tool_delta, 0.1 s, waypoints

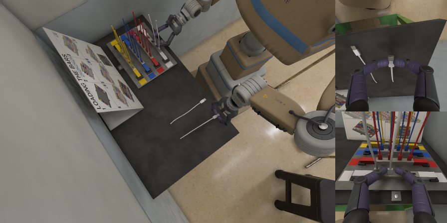R -53 810 576, -76 40 -51, -56 -1 83, 16, tips 0 -17 145, 0 16 146. L 229 815 185, -19 97 -11, 50 0 -86, 8, tips 0 12 130, 0 -12 130. Base. Camera 860, 0 97 25, 100 0 0

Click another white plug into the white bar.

R512491459509501506522t500490500i500510500 L485483449512503509492t500489494i500515490 B500500499
